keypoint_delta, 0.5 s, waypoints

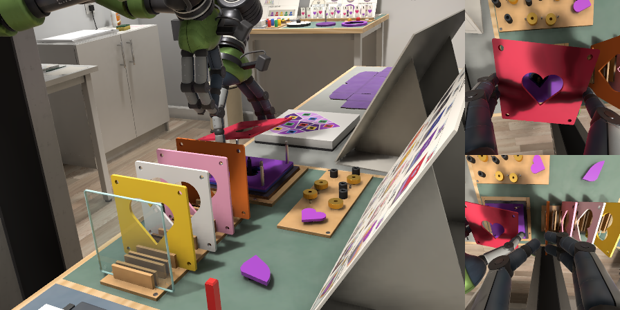R -55 216 801, 2 100 3, -39 3 -92, 6, tips 0 -12 146, 12 11 146, -12 11 146. L -3 304 923, 16 98 -14, -63 -1 -78, 125, tips 0 71 145, 12 -71 146, -12 -71 146. Base. Camera 414, -3 36 93, 100 8 0

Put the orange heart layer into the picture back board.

R500531506488502473487497484t500500500i500499500m500500500 L519523488497508533440502535t500464505i500529506m500529506 B500500500
